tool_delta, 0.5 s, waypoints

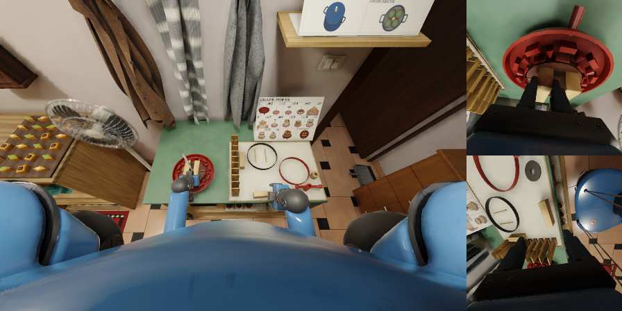R 179 703 190, -6 94 34, -8 33 -94, 74. L -218 829 327, 2 85 53, -100 0 3, 29. Base. Head 0 61. Camera 936, 0 87 49, 100 0 0

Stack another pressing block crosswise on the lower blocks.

L500500500500500500511 B500500500
